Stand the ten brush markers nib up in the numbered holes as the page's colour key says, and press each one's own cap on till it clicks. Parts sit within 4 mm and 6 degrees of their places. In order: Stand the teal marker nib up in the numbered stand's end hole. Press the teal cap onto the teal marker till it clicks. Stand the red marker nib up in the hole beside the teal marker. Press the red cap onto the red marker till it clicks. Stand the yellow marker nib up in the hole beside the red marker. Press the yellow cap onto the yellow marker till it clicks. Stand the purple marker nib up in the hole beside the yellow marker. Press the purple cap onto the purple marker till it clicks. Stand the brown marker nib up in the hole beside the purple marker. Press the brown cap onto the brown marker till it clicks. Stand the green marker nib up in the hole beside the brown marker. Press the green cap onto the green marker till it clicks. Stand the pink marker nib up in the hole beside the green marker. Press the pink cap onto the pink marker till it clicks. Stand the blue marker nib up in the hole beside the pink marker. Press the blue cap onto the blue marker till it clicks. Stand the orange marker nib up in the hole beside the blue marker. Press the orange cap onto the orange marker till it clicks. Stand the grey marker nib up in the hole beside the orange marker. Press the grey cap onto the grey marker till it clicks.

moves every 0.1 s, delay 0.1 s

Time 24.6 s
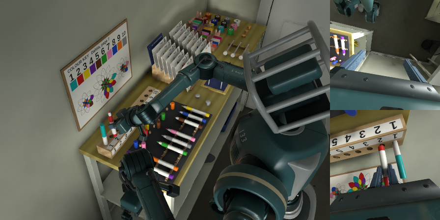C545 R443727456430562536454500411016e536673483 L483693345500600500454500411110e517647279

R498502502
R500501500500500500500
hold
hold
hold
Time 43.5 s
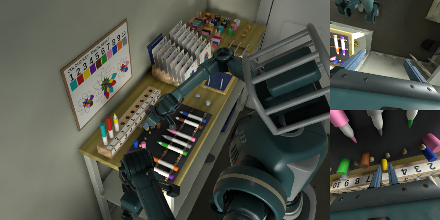C545 R477751477455586523454499411017e559682508 L483693345500600500454500411110e517647279

hold
R501502500500500499500
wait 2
R500497500
R498489499
R490475497
R482463494
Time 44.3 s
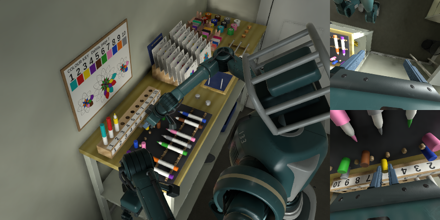C545 R477750477456587523454500411017e559681508 L483693345500600500454500411110e517647279

R472454490
R464449486
R459448484
R457450484
R460460486
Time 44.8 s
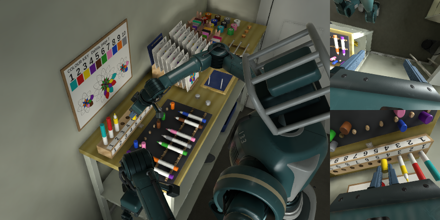C545 R462726472456587523454500411017e549671499 L483693345500600500454500411110e517647279

R466471488
R476484492
R484492495
R493498498
R498500499
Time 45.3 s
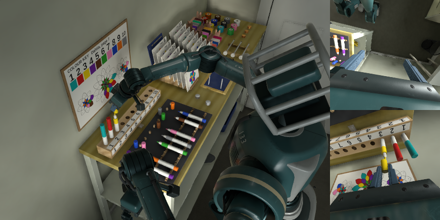C545 R446713466456587523454500411017e539666485 L483693345500600500454500411110e517647279

hold
hold
hold
R499504500
R498509500
R499514500
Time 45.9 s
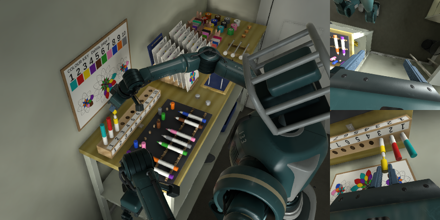C545 R445714466456587523454500411017e538666485 L483693345500600500454500411110e517647279

R500516501
R500515500
R500513500
R500512500
R500511500
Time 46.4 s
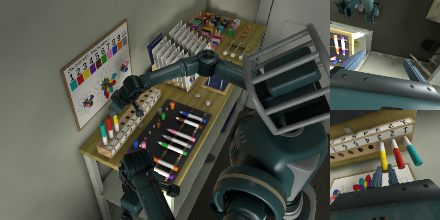C545 R445721466455586523454500411017e538670485 L483693345500600500454500411110e517647279

R500513500
R500516500
R501517501
R501516501
hold
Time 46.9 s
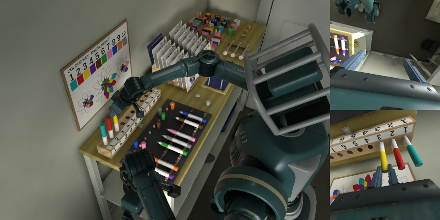C545 R445721466454585524454499411017e538670485 L484693345499600500454500411110e517647279

hold
R500509500
R500504500499500497511
R500502500
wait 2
R501499500
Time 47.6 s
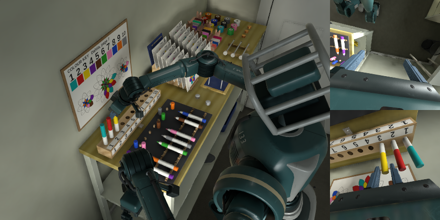C545 R445722466456587523454500411028e538670485 L483693345500600500454500411110e517647279

R505502497499500498500
R512505493497500494500
R523511484493500487500
R533516474490500481500
R540521464488500477500
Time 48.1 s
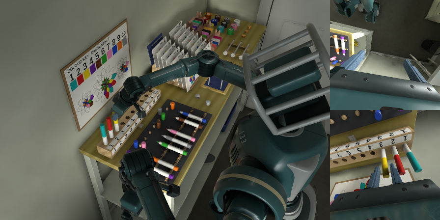C545 R450724463464591519454500411028e538671485 L483693345500600500454500411110e517647279

R544522457487500474500
R545524452486500472500
R544523451485500472500
R545523450485500471500
R544521452486500472500
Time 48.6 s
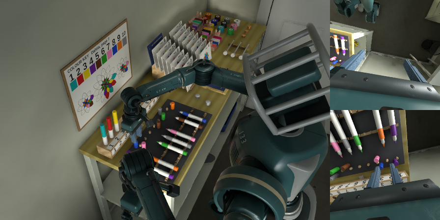C545 R473735440509599495454500411028e534678479 L483693345500600500454500411110e517647279

R541520456487500475500
R534517462488500479500
R524512474491500485500
R516508483495500490500
R507503493498500495500
